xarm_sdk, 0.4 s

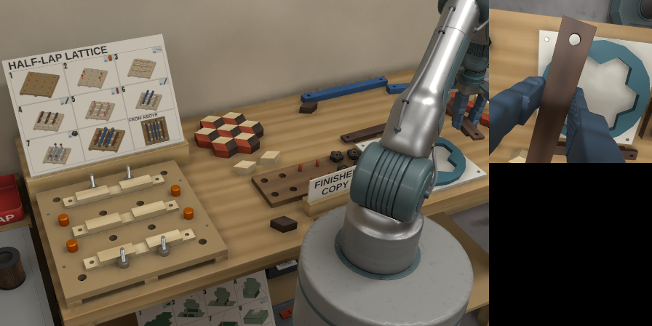R 379 -514 153, 0 -1 -100, 18 98 -1, 31. Base. Camera -657 631 1077, 72 -34 -60, -41 -91 2
arm.set_servo_cartesian([378.6, -514.2, 153.1, -179.5, 0.2, 169.9])
arm.set_gripper_position(293)
base.move(0.0, 0.0, 0.0)

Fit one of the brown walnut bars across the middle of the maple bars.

arm.set_servo_cartesian([386.0, -391.0, 155.0, -180.0, -0.1, 171.6])
arm.set_gripper_position(1)
base.move(-0.1, 0.0, 0.0)
